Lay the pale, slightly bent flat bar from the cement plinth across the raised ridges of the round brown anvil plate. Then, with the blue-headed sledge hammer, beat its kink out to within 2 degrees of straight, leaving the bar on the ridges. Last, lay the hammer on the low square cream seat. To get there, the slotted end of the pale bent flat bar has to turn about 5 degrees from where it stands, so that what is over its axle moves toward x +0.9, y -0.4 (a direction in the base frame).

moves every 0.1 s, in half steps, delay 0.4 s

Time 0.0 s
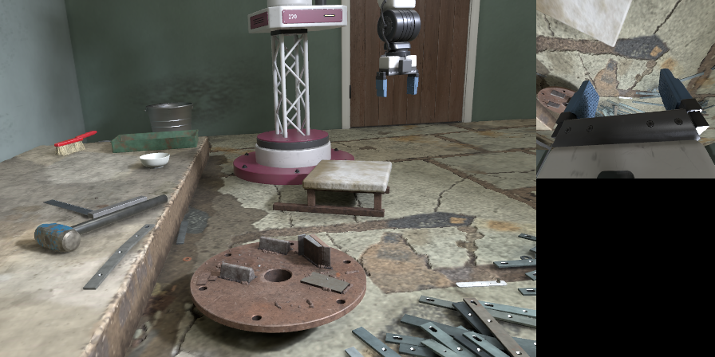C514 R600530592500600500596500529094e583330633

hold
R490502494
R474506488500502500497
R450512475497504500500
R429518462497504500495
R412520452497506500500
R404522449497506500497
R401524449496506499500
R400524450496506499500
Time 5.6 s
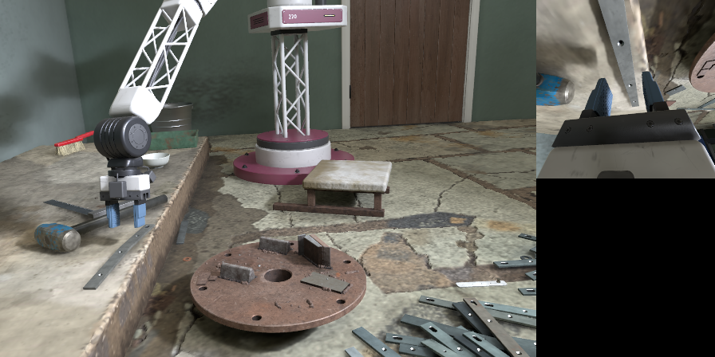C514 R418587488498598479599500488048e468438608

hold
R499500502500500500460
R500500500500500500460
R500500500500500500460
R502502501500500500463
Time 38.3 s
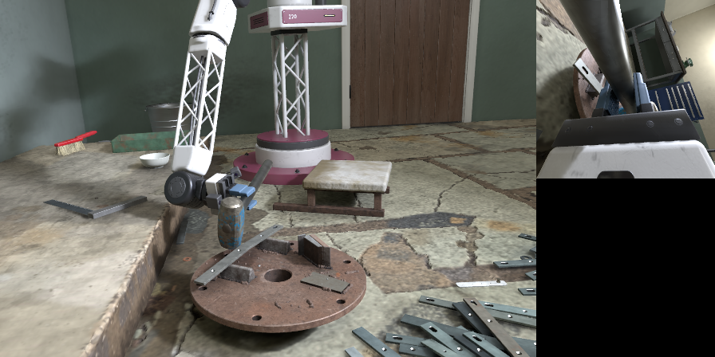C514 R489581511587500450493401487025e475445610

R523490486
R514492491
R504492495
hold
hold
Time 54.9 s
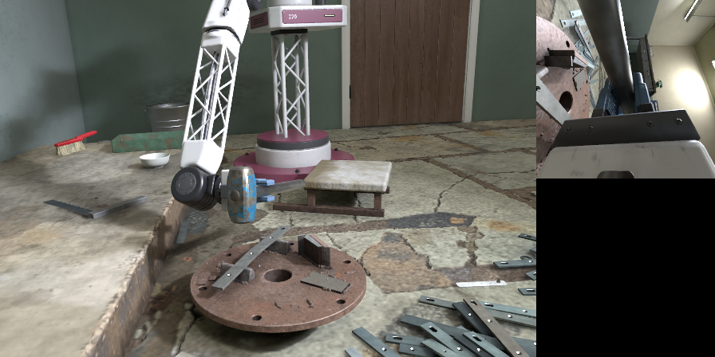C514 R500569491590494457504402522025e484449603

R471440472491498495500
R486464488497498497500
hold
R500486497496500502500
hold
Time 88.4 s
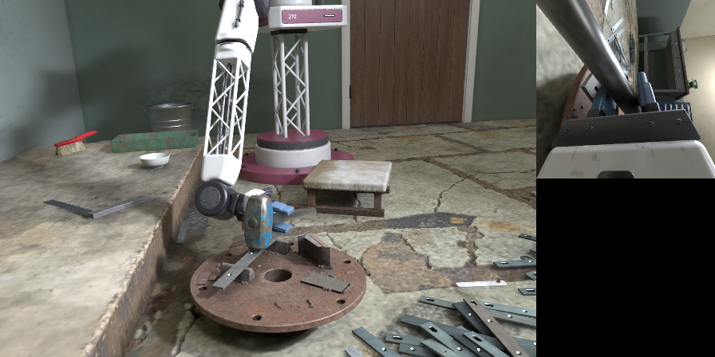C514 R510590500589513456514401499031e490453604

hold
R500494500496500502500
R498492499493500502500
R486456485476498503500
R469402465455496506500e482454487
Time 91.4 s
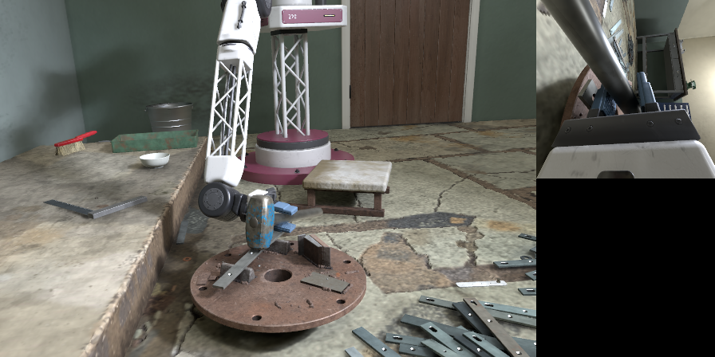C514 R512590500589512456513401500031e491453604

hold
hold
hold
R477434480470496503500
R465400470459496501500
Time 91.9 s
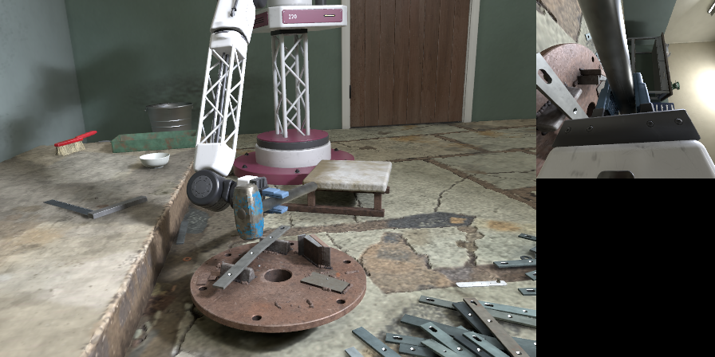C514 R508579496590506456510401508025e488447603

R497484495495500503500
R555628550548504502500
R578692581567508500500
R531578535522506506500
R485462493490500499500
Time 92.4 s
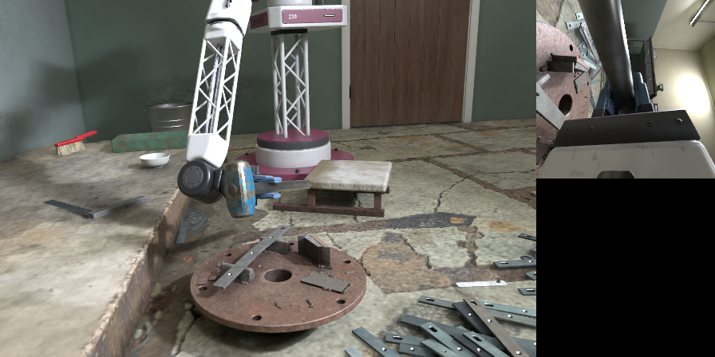C514 R504569493590499457510403522025e486442602

R468418472481496494500
R473430474483496496500
R485460487489498498500
R492478493
hold
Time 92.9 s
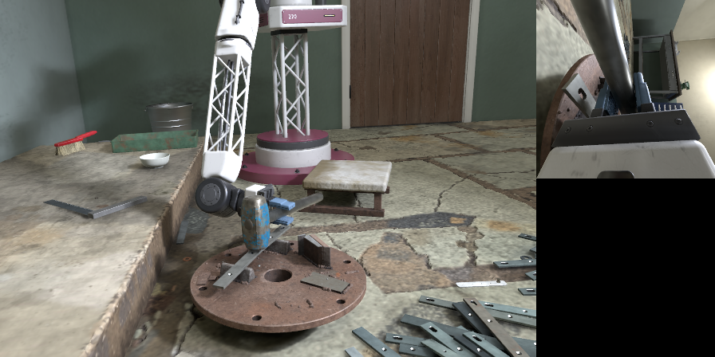C514 R511585499589509456513401505026e490450603

hold
R477432475469500497500
R462398462454498492500
R495486493491500495500
R556630554547502498500
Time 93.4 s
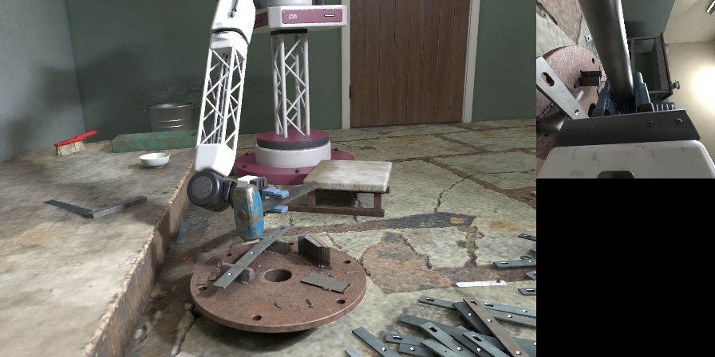C514 R508579497590505457509401508025e488447603

R581688584565504498500
R531568532519504503500
R484458488490498499500
R468418470481496494500
R473432474484498497500
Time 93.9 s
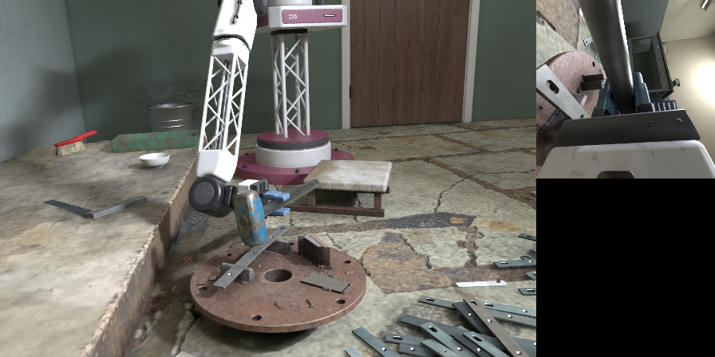C514 R511586499590502456502400500028e489452604

R486462488490500499500e489482491
Re494490492
R500492500496500502500
hold
R498490499
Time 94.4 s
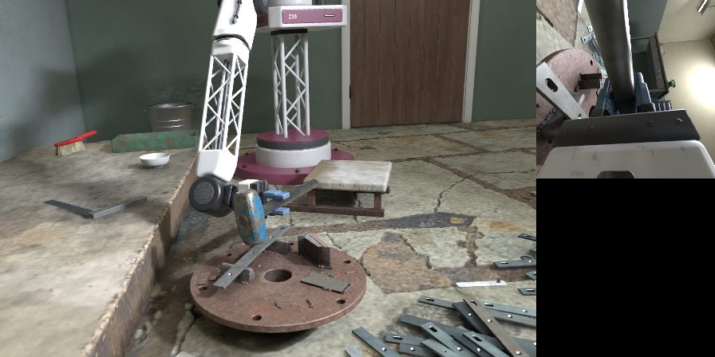C514 R508579497590499456504401511026e489451604

R485456484479498503500
R464402466459498501500
R483448480477500502500
R536580531527500502500
R582694582568500501500
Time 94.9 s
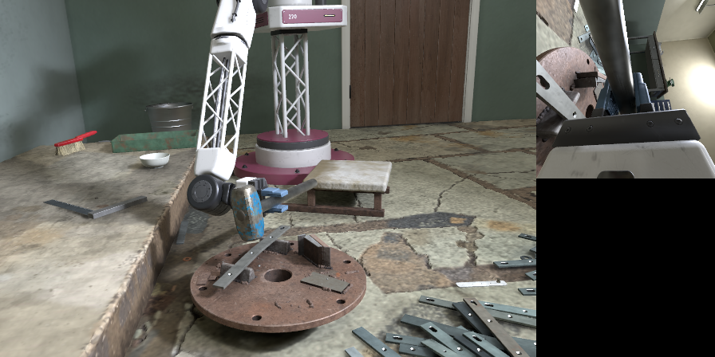C514 R508578497590497456502401511025e488450604

R552626556
R499498502500502500500
R470426474487500494500
R468426472483500496500
R480450483487500497500
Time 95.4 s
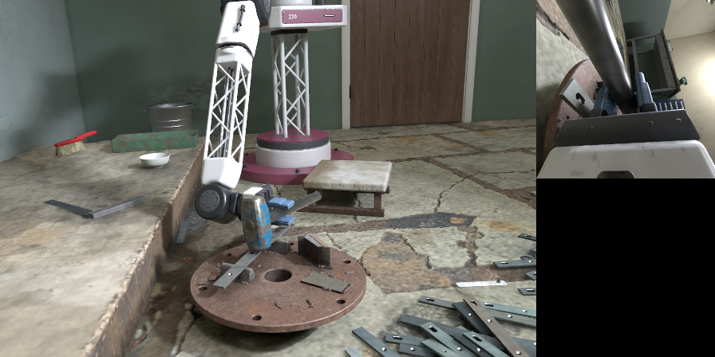C514 R513590501590503456503400499034e490456605

R491472492
hold
hold
R501492498492500506500
hold
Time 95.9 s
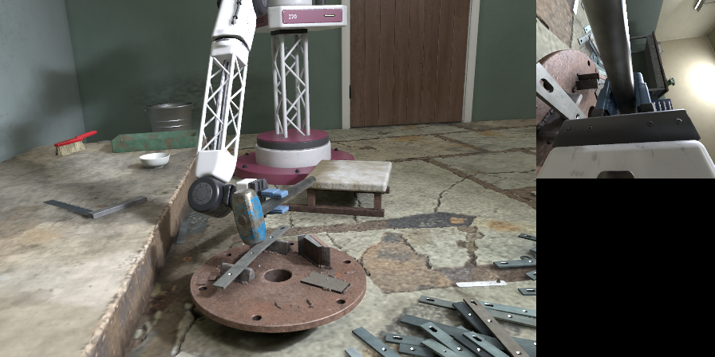C514 R508578497590496456500400509026e489452604

hold
R478436476471498506500e486470488
R463402463457498510500e481452486
R496486489492500509500e498488493
R555630550544502507500e527558508
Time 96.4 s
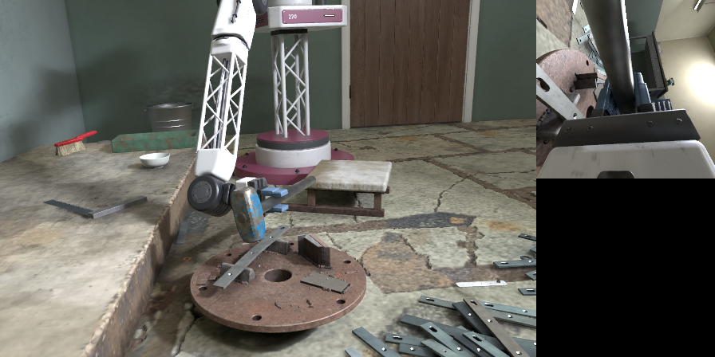C514 R508578497590496456500400509026e488451604

R581694581568504501500e541594517
R532578533523504504500e517536504
R487464494492500501500e489478491
R468418475480498496500e479460487
R473428476483498496500e484468488
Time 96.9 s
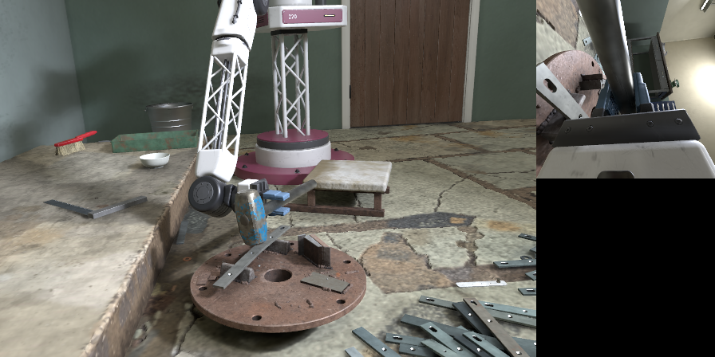C514 R511585499590502457502400500027e489451604

R486460488489498498500e491484492
Re495490493
hold
hold
R498490499
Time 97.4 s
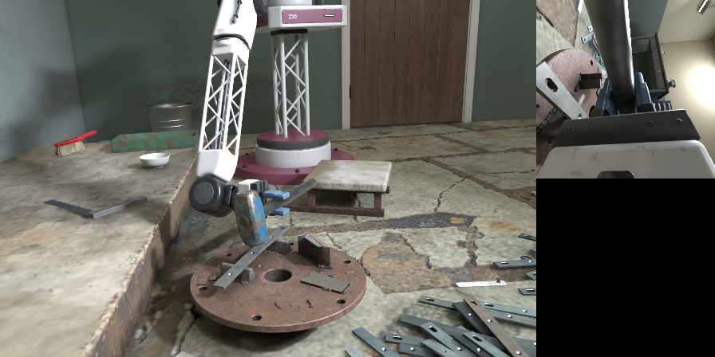C514 R508579497590499456504401511027e489451604

R487460491482500508500
R466406478466498515500
R478438489480500517500
R528566529526502512500
R578690575567506505500
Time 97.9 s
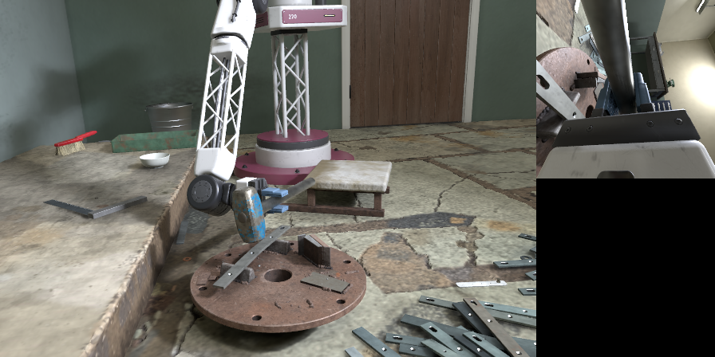C514 R508578497590498457503401511026e488450604

R558642558548506502500
R498498496496502505500
R467426468476498500500
R467418471476496497500
R482450490483496498500
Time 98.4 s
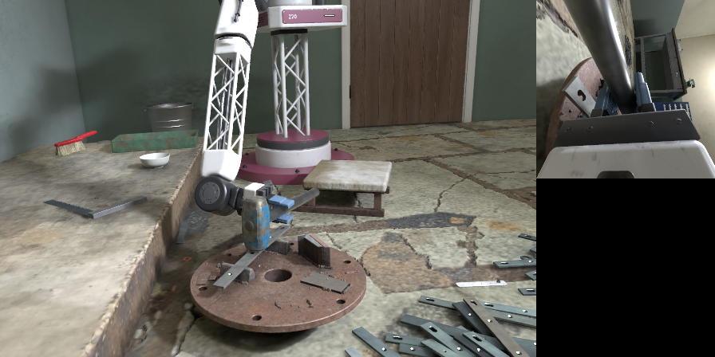C514 R513590502589513457511401493034e490449603

R491472492
hold
hold
hold
R479432479472498502500
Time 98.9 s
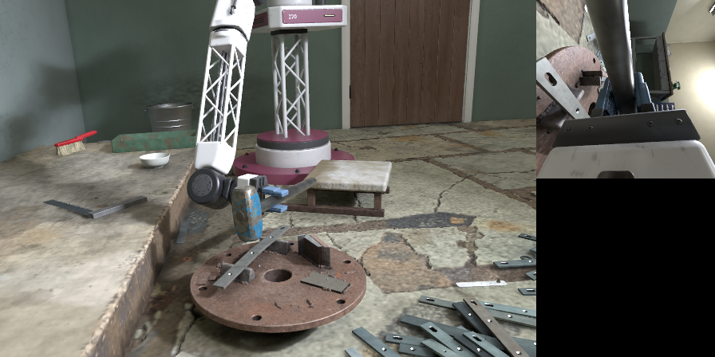C514 R508578498590506456511401508026e488445603

R468398470460498500500
R501488496495502503500
R559634551546504505500
R579690577567506502500
R526568525519504506500
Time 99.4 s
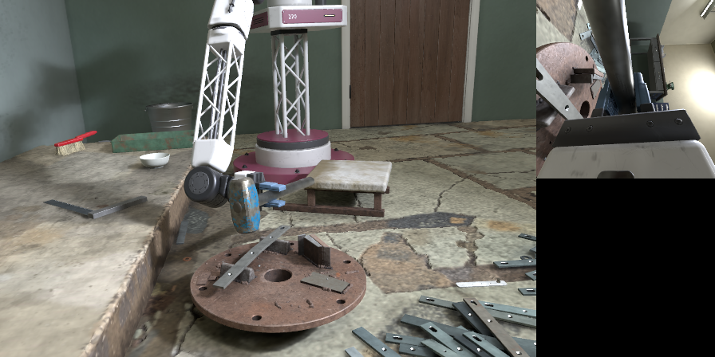C514 R505571496590501457509402516026e487444602

R479454479487500499500
R464416466480498493500e476466487
R474434478484496494500e482472490
R488462492487498499500e491482492
R494476495e497488495
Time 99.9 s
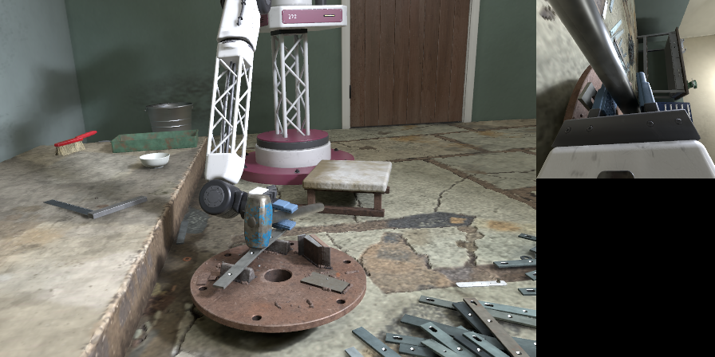C514 R512589501589512455513401499029e491451604

Re498494496
R498492499
hold
R488458487480498504500
R469404465462496504500
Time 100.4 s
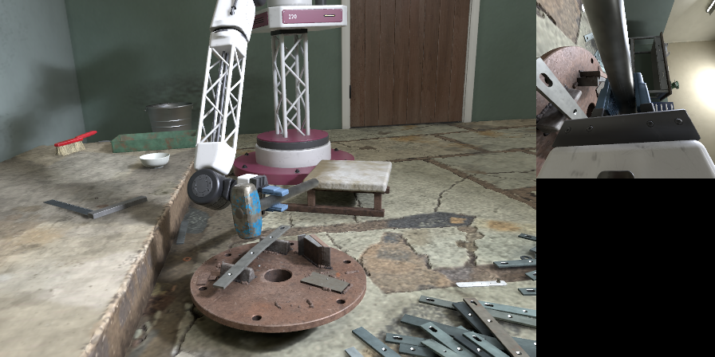C514 R508578498590504456509401508026e488445602

R487452481482498503500
R541588533533504505500
R584698583568508504500
R547616549536506505500
R488480490490500502500
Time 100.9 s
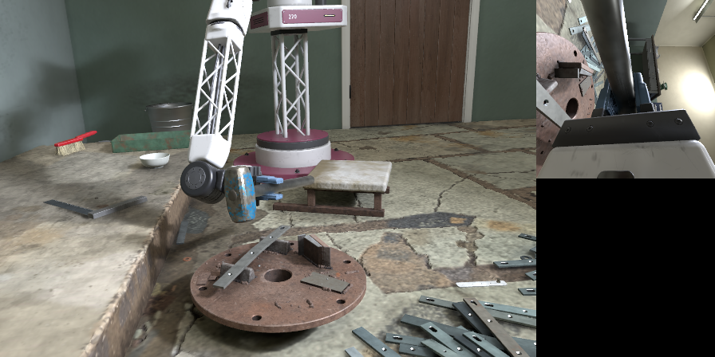C514 R504567493590499457509402520025e486442602

R464418466479498497500
R471424472479496497500
R485456490486498498500
R492480493497500497500
R498490499
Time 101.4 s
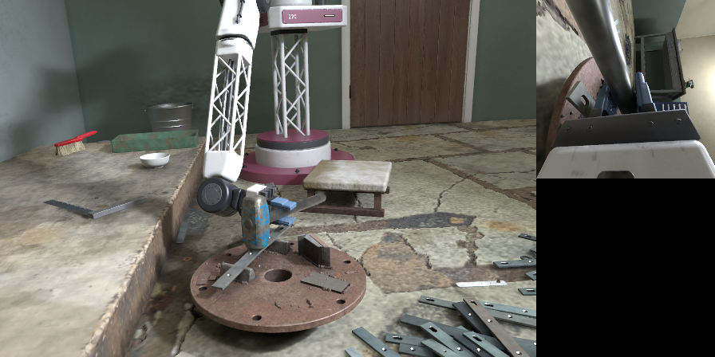C514 R512588501589512456512401498028e491450603

hold
hold
R472432468468498507500e485474490
R457400452451496511500e478464489
R491482479488500508500e497498495
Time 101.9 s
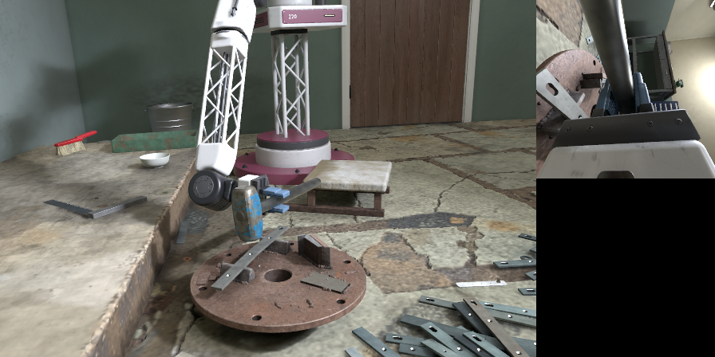C514 R509579497590505456507400504025e488446603

R554624547544504501500e529562506
R581688584568508495500e545598515
R531576532521506503500e519540506
R482462481489500501500e488484492
R464420469480496499500e478464486
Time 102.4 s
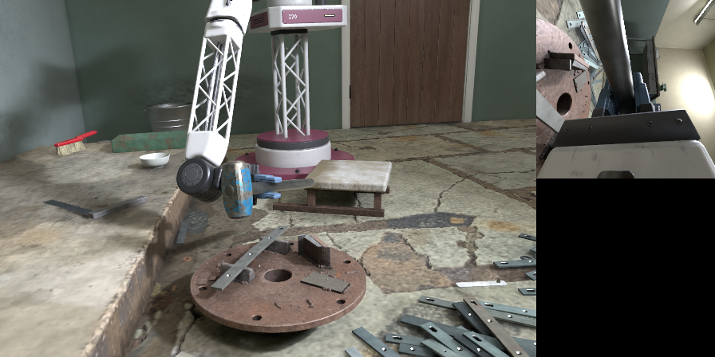C514 R506573492590504457510401512025e486442602

R473436476484496497500e482468490
R486458488490498499500e491480492
R494476495e495486496
Re498492496
R499494502495500503500
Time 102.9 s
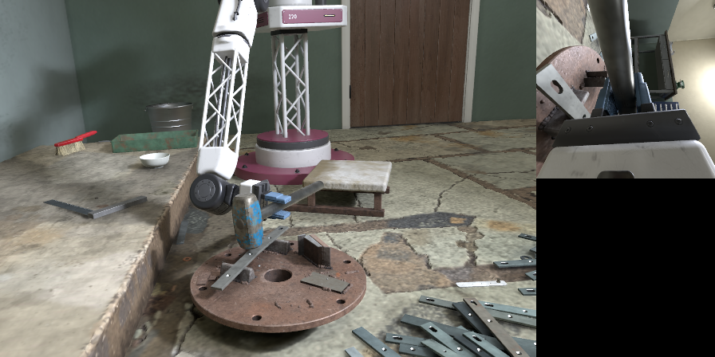C514 R509581495590506456510401506027e489449603

R500494500
R500492497492500506500
R500494500492500506500
hold
R498494499493500505500
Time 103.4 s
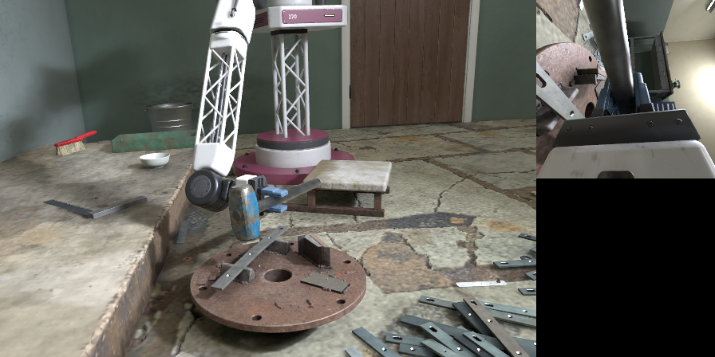C514 R507577495590504457508401507025e488448603

R489464488482500506500
R472416471462498507500
R486450483478500504500
R536570529524502503500
R584684581566506497500
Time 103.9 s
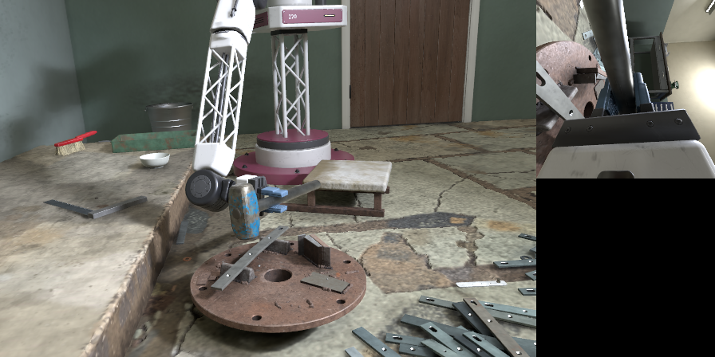C514 R507577494590504457509401509025e488448603

R558634558545506500500
R497502497495502506500
R464430469477498502500e479472490
R465420467477496499500e479466487
R482450484486498498500e488480490
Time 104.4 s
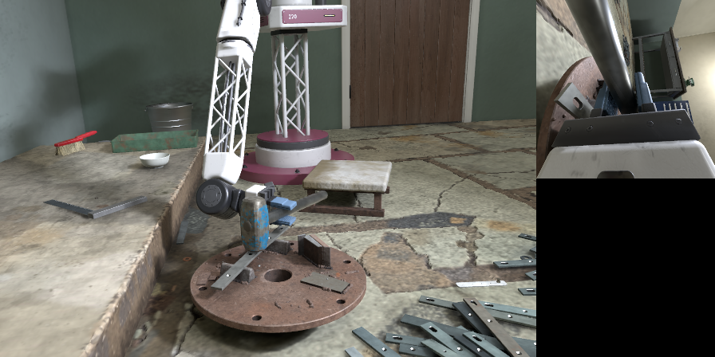C514 R514590500589511456509401494034e491452604

R491470492490500502500e494486492
Re497494495
hold
hold
R478434476472498505500e488470490
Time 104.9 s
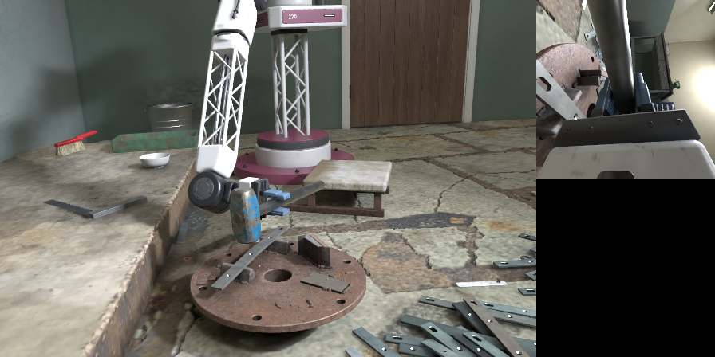C514 R509579495590505456509401508026e489449603

R466402463459496504500e482458487
R501486493495500503500e499494492
R562634554552504498500e532558506
R584686586572506494500e545592515
R529566531521504500500e516532506
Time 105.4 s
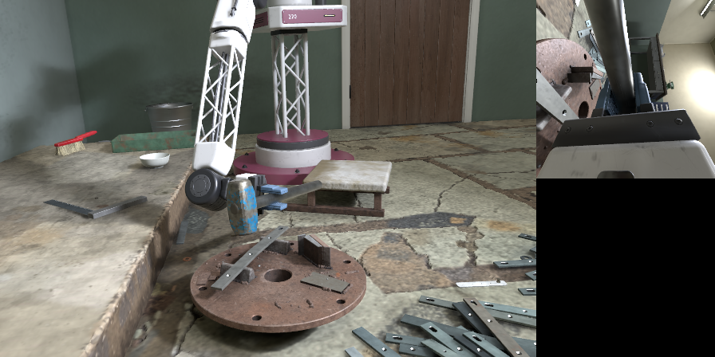C514 R507576494590502456508401513026e488447603

R479452479490500499500e488480492
R462418464481498497500e478464489
R471434475484498497500e482472490
R488466492490498499500e491484492
Re497490495
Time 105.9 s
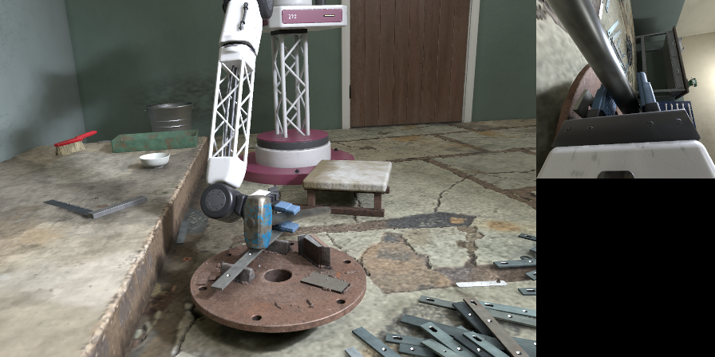C514 R513589499589509456509400498031e492454604

hold
hold
R497490497492500506500
R498490499491500508500
R494478495485498505500
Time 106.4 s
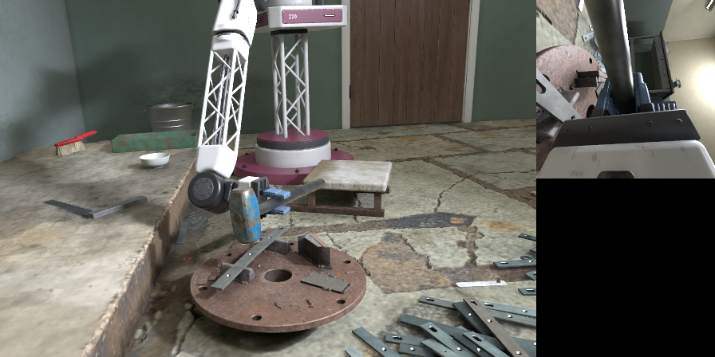C514 R509579494590503457506400506026e489449603

R476428479463488500500
R467408474453482496500
R501500508493488499500
R551630563545496500500
R573684587565502498500
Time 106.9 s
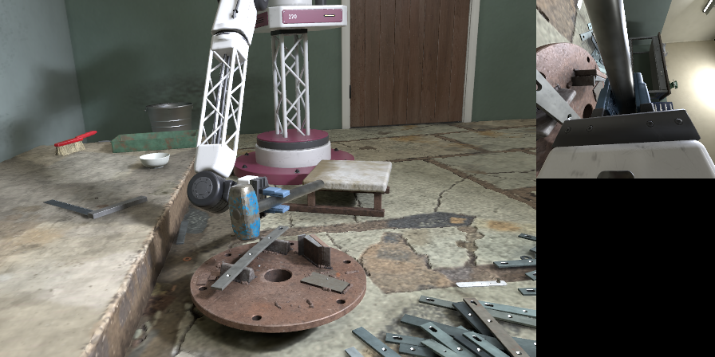C514 R508576494591501458506401511025e489449603

R529576533520504504500
R485462484489500501500
R468416464480498496500
R474432472481498497500
R486462488487500499500
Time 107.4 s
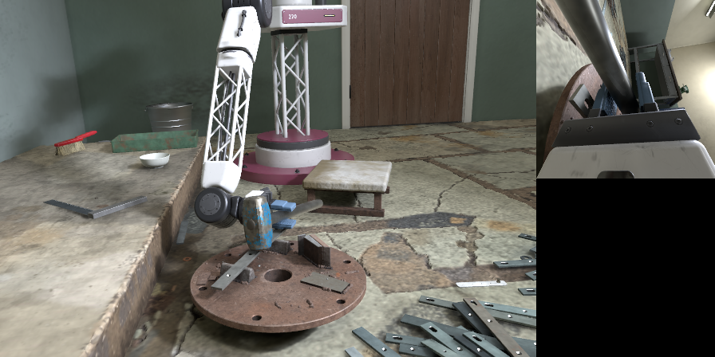C514 R514591501593504464504400501034e491460606

R495478493
hold
hold
R498494499
hold
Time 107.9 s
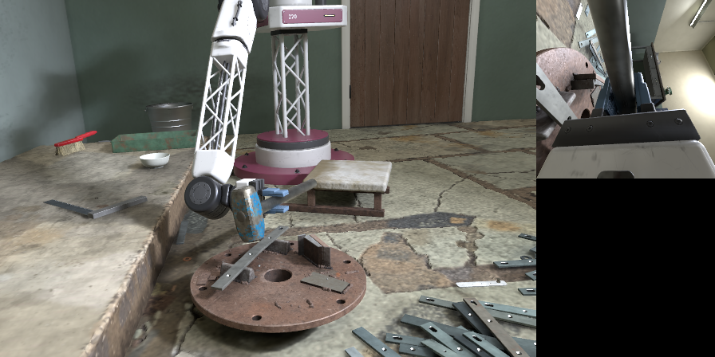C514 R508577495593497464502401514026e489455604

hold
R498494499
hold
R498494499492500503500
hold
R500494500493500505500
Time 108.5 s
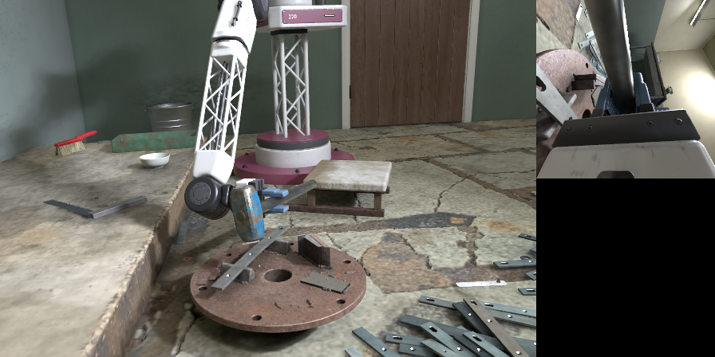C514 R508578496593497464501401513026e489455604

hold
R491462486483500504500
R469410465466498502500
R483442480480498501500
R532568533527500502500
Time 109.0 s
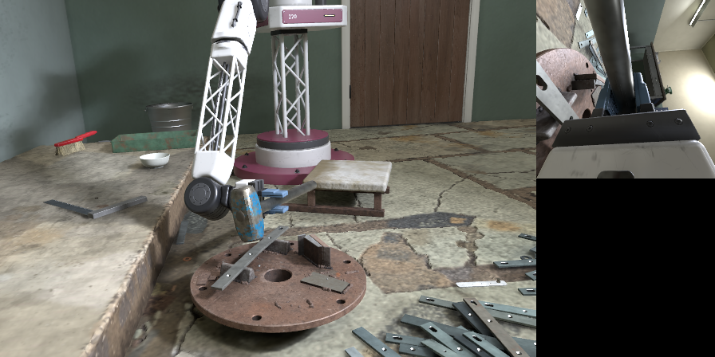C514 R508578496593497464501401513026e489455605

R580686591568502501500
R554630566
R497494497492500506500
R468424464477500499500
R469428465482500493500
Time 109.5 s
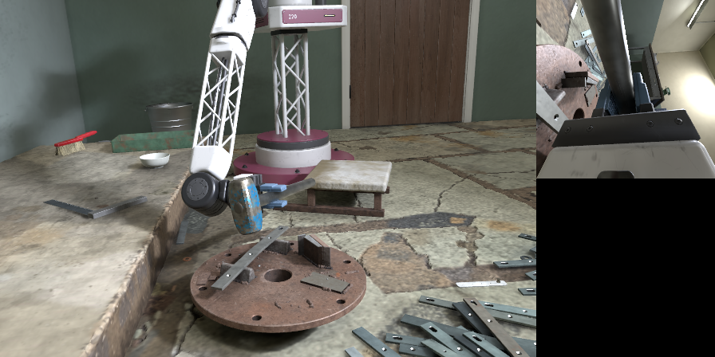C514 R507574494594496465501401514025e488453604

R483456486491500495500
R492472491
hold
hold
R500494500
